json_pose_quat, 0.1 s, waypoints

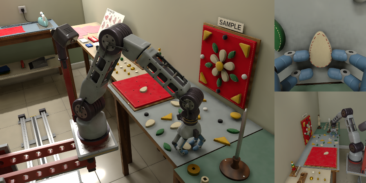R 655 -408 1, 0 0 -100, 100 5 0, 36, tips 18 -25 130, 18 27 130, -18 21 129, -18 -21 129. Base. Camera 206 -1093 756, 28 82 -50, 93 -35 -5
{"arm": {"position": [0.655, -0.408, 0.001], "rotation": [0.002, -0.687, -0.726, 0.002], "gripper": 0.036, "thumb": [0.018, -0.025, 0.130], "index": [0.018, 0.027, 0.130], "middle": [-0.018, 0.021, 0.129], "ring": [-0.018, -0.021, 0.129]}, "base": [0.000, 0.000, 0.000]}

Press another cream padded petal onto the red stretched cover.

{"arm": {"position": [0.656, -0.407, -0.001], "rotation": [-0.001, -0.687, -0.726, 0.000], "gripper": 0.021, "thumb": [0.018, -0.022, 0.129], "index": [0.018, 0.021, 0.129]}}
